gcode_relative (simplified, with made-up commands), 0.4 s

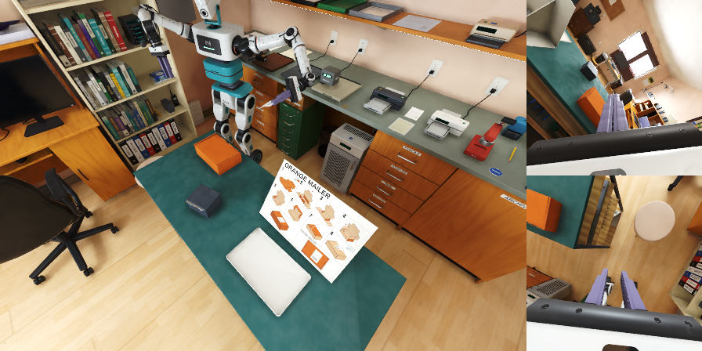R 471 -55 280, 6 21 -98, -2 -98 -21, 30. L 393 663 284, 95 -29 -14, 2 -39 92, 0. Base. Camera 1282 1190 920, -53 -36 -77, -55 84 -2

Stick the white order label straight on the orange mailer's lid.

T2 G91 G1 X76.5 Y-16.7 Z-4.5 A-0.4 B-0.3 C6.6 S0.0
